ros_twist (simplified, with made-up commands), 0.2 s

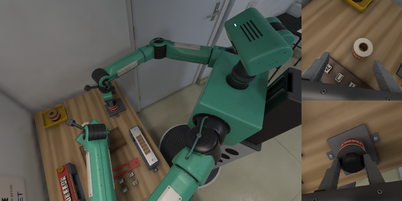R 603 164 87, -1 1 -100, 73 -68 -1, 43. L 573 393 141, 64 -2 -77, -2 -100 0, 81. Base. Camera 171 471 823, 25 -49 -83, -88 -48 1

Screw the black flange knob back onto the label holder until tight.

right_twist: {linear: {x: 0.000, y: 0.000, z: 0.000}, angular: {x: 0.00, y: 0.00, z: -0.02}}
right_gripper: {position: 0.021}
left_twist: {linear: {x: 0.000, y: 0.000, z: 0.000}, angular: {x: 0.00, y: 0.00, z: 0.00}}
left_gripper: {position: 0.081}
cmd_vel: {linear: {x: 0.000, y: 0.000}, angular: {z: 0.00}}
